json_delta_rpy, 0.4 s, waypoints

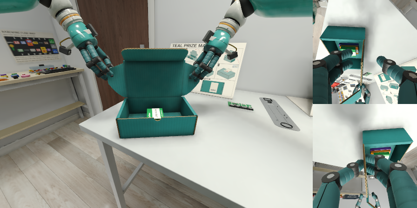R 604 -162 156, 0 50 -87, -100 0 1, 0, tips 0 -8 145, 12 7 146, -12 7 147. L 604 135 172, 1 -49 -87, 100 1 0, 44, tips 0 31 146, 12 -30 147, -12 -31 147. Base. Head -3 27. Camera 200 -5 251, 89 -5 -45, -5 -100 0

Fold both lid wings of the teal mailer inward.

{"right": {"position": {"x": 0.0, "y": 0.1, "z": 0.3}, "thumb": {"thumb_x": 0.0, "thumb_y": 14.5, "thumb_z": -7.5}, "index": {"index_x": 0.0, "index_y": -9.2, "index_z": -4.1}, "middle": {"middle_x": 0.0, "middle_y": -12.1, "middle_z": -5.1}}, "left": {"position": {"x": -1.1, "y": -8.2, "z": -16.2}, "rotation": {"roll": 0.1, "pitch": -0.6, "yaw": 0.2}, "grip": 0.23, "thumb": {"thumb_x": 0.0, "thumb_y": -7.9, "thumb_z": 0.0}, "index": {"index_x": 0.0, "index_y": 7.8, "index_z": 0.0}, "middle": {"middle_x": 0.0, "middle_y": 9.6, "middle_z": 0.0}}, "base": {"forward": 0.3, "left": -0.1, "turn_left": 0.0}}
